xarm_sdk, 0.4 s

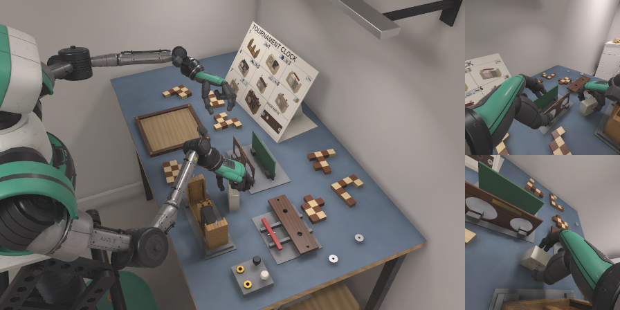R 549 4 64, 0 -1 -100, 95 -30 0, 52, tips 15 13 124, 24 80 125, 6 80 125, -10 40 66, -21 39 60. L 594 221 206, -5 -63 -77, -88 39 -26, 46, tips 15 -16 124, 24 -77 126, 6 -77 125, -10 -41 66, -21 -39 59. Base. Camera 197 -835 1096, 28 66 -70, 92 -39 0
right.set_servo_cartesian([549.0, 4.3, 64.4, -179.9, 0.4, 72.7])
right.set_gripper_position(459)
right.move_thumb(15.1, 13.2, 124.4)
right.move_index(23.6, 80.0, 125.1)
right.move_middle(6.0, 80.2, 125.4)
right.move_ring(-9.9, 40.3, 66.1)
right.move_little(-21.3, 39.2, 60.0)
left.set_servo_cartesian([593.6, 221.2, 206.1, -161.4, -35.3, -125.0])
left.set_gripper_position(406)
left.move_thumb(15.1, -16.2, 124.3)
left.move_index(23.7, -77.4, 125.8)
left.move_middle(5.8, -76.7, 125.2)
left.move_ring(-9.9, -40.5, 65.6)
left.move_little(-21.1, -39.5, 59.0)
base.move(0.0, 0.0, 0.0)

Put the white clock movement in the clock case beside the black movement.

right.set_servo_cartesian([549.0, 4.1, 64.4, -179.9, 0.4, 72.7])
right.set_gripper_position(314)
right.move_thumb(15.2, 21.7, 124.4)
right.move_index(23.6, 71.5, 125.2)
right.move_middle(6.0, 71.0, 125.4)
right.move_ring(-10.7, 40.0, 66.2)
right.move_little(-21.0, 39.5, 59.9)
left.set_servo_cartesian([593.5, 221.4, 206.3, -161.4, -35.3, -125.0])
left.set_gripper_position(410)
left.move_thumb(15.4, -15.7, 124.4)
left.move_ring(-9.9, -40.6, 65.5)
left.move_little(-20.9, -39.5, 59.2)
base.move(0.2, 0.1, 0.0)
